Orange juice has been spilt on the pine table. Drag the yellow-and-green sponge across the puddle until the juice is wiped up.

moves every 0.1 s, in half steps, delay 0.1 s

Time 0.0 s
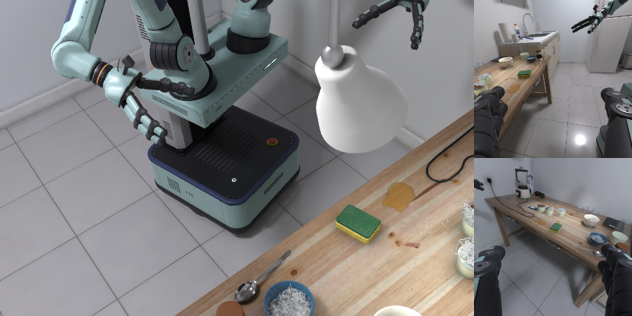C545 R446706496585543470469495405152t500408677i515590678m485590678e412640594 L593717583440533427424502564152t500592677i515409678m485409678e565665681

hold
R507502496503498501500t500504500i500497500m500497500
R521504489505494502500t500507500i500493500m500493500
R544508476512486505500t500510500i500490500m500490500
R568514465518482508500t500510500i500490500m500490500
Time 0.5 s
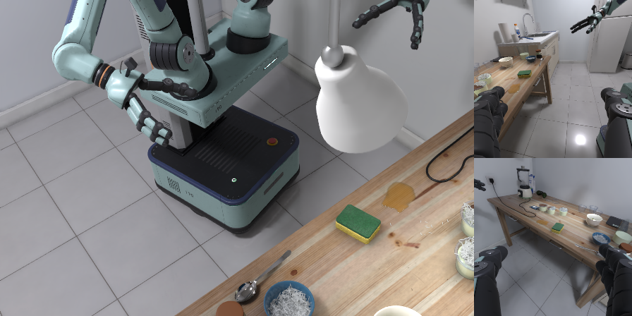C545 R450707494586546477474499403145t500415677i515583679m485583679e411641590 L593717583440533427424502564152t500592677i515409678m485409678e565665681

R587518459521482514500t500509500i500490500m500490500
R598522458519484519500t500507500i500489500m500489500
R602526458517490523500t500506499i500490499m500490499
R603530460514498526500t500506499i500490499m500490499
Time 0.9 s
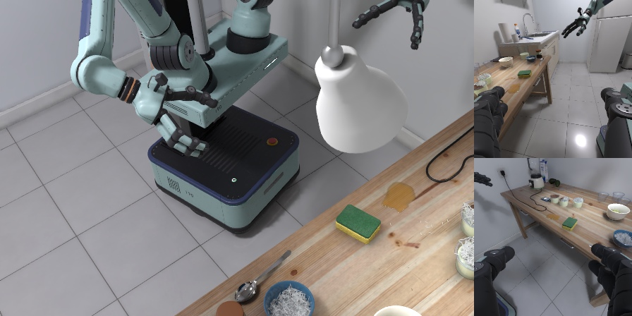C545 R467711486582557493485510402124t500425677i515572679m485572679e409645578 L593717583440533427424502564152t500592677i515409678m485409678e565665681

R603530464511504528500t500506500i500490500m500490500
R603530467508510527500t500507500i500489500m500489500
R601534468505514527500t500508500i500489500m500489500
R600536471501518527500t500509500i500495500m500495500
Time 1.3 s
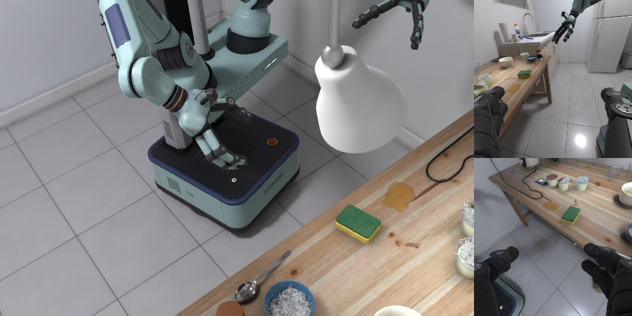C545 R488719478569572497480516403104t500432677i515559678m485559678e410650564 L593717583440533427423502564152t500592677i515409678m485409678e565665681

R598534471497522524500t500509500i500496500m500496500
R597532472498526522500t500509500
R595534473497528520500t500504500i500492500m500492500
R595536473495528521500t500498500i500499500m500499500
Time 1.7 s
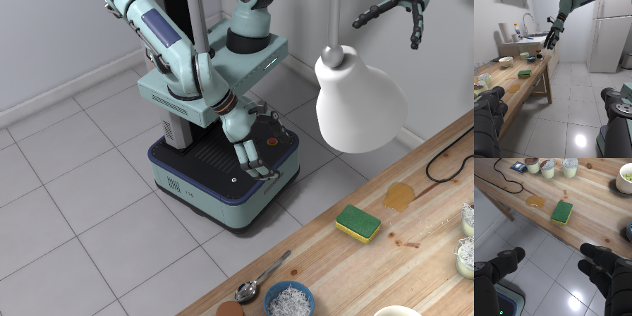C545 R509726472555583488462512408088t500443677i515554678m485554678e419655553 L593717583440533427423503564152t500592677i515409678m485409678e565665681

R596536475494530519500t500499500
R598536471496530518500t500501500i500501500m500501500
R599538469498528517500t500504500i500501500m500501500e605544463
R595544469498524513500t500503500i500501500m500501500e603552464
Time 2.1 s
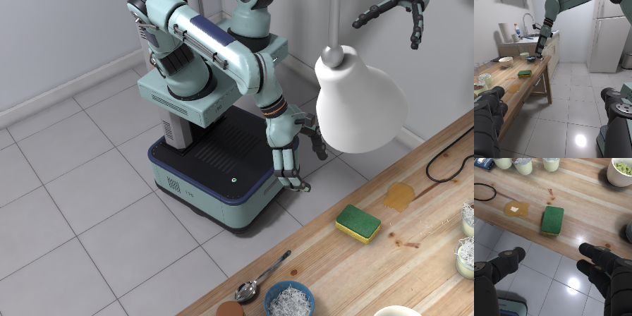C545 R532735465538590477442503419086t500444677i515552678m485552678e443664543 L593717583440533427423502564152t500592677i515409678m485409678e565665681

R586550469497518506500
R573560467
R558568468
R537562475
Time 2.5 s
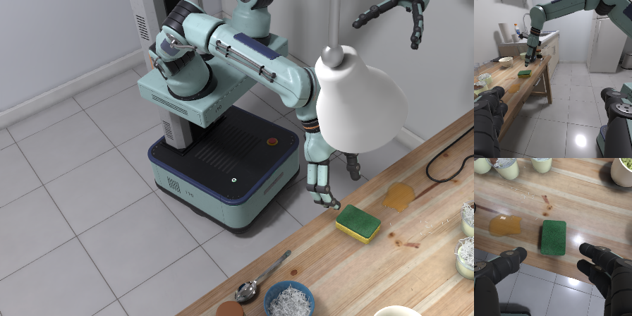C545 R548747458533591473435501424085t500445677i515553678m485553678e460676536 L593717583440533427423502564152t500592677i515409678m485409678e565665681

R519542485498500501500
R505520493
hold
hold
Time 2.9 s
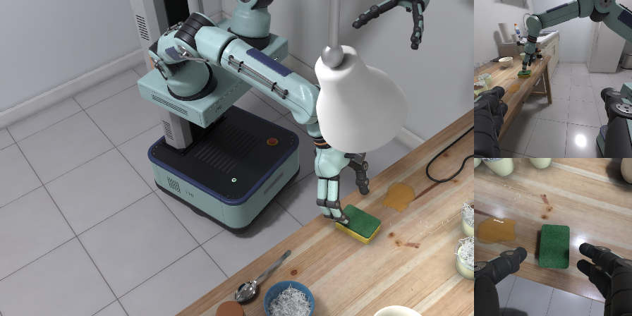C545 R551753456532591473435500424085t500445677i515553678m485553678e463680535 L593717582440533427424502564152t500592677i515409678m485409678e565665681

hold
R504512495t500502500i500498500m500498500
R508524489t500505500i500495500m500495500
R510538485
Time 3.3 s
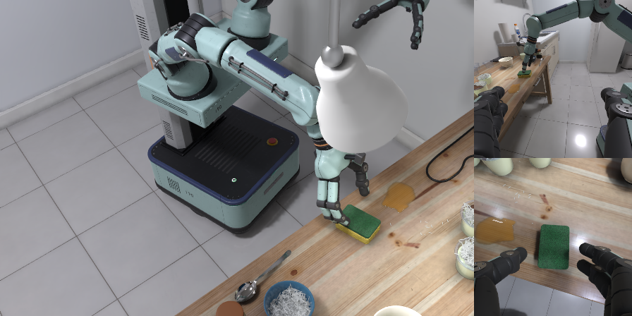C545 R551755455532591473435500424082t500447677i515551678m485551678e464682534 L593717583440533427424502564152t500592677i515409678m485409678e565665681

R512540484i500498500m500498500
R514538488t500501500i500499500m500499500
R510530490t500502500i500498500m500498500
R506520494t500506500i500495500m500495500
